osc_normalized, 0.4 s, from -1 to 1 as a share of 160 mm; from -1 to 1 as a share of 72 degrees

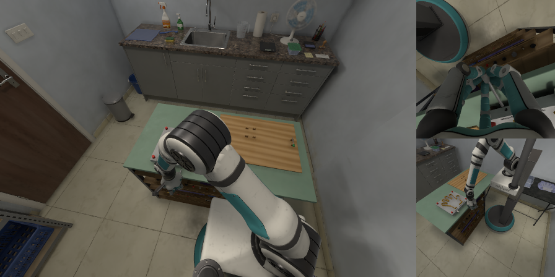R 244 440 854, -4 -1 -100, 99 16 -4, 18, tips 0 -15 145, 13 -3 145, 10 12 143, -13 15 143, -13 -5 146. Base. Head 12 54. Camera 12 205 1699, 57 11 -81, 20 -98 0

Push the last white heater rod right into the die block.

[0.049, 0.001, 0.010, 0.002, -0.013, 0.016, 0.96, 0.000, 0.000, 0.000, 0.000, 0.000, 0.000, 0.000, 0.000, 0.000, 0.000, 0.000, 0.000, 0.000, 0.000, 0.000, 0.000, 0.000, 0.000, 0.000, 0.000]
